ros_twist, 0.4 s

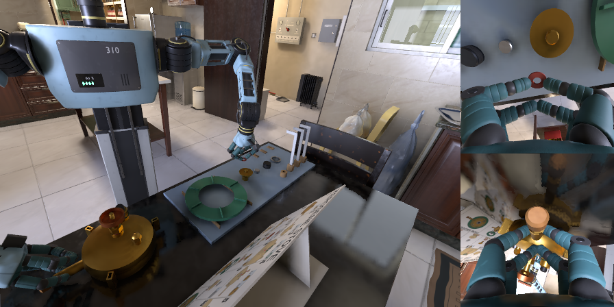R 494 -131 818, -5 78 -63, -88 -33 -34, 14, tips 18 -16 130, 19 14 130, -19 5 131, -19 -5 131. L 221 448 830, -13 -1 -99, 10 -99 -1, 14, tips 18 15 109, 19 -15 109, -19 -6 108, -19 6 108. Base. Camera 892 78 1302, -78 37 -51, 40 92 5

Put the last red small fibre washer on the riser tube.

right_twist: {linear: {x: 0.000, y: 0.000, z: 0.000}, angular: {x: 0.00, y: 0.00, z: 0.00}}
right_gripper: {position: 0.000}
right_thumb: {thumb_x: 0.000, thumb_y: 0.000, thumb_z: 0.000}
right_index: {index_x: 0.000, index_y: 0.000, index_z: 0.000}
right_middle: {middle_x: 0.000, middle_y: 0.000, middle_z: 0.000}
right_ring: {ring_x: 0.000, ring_y: 0.000, ring_z: 0.000}
left_twist: {linear: {x: 0.044, y: -0.091, z: 0.037}, angular: {x: 0.01, y: 0.00, z: 0.27}}
left_gripper: {position: 0.000}
left_thumb: {thumb_x: 0.000, thumb_y: 0.000, thumb_z: 0.000}
left_index: {index_x: 0.000, index_y: -0.004, index_z: 0.001}
left_middle: {middle_x: 0.000, middle_y: -0.004, middle_z: 0.002}
left_ring: {ring_x: 0.000, ring_y: 0.004, ring_z: 0.002}
cmd_vel: {linear: {x: 0.000, y: 0.000}, angular: {z: 0.000}}
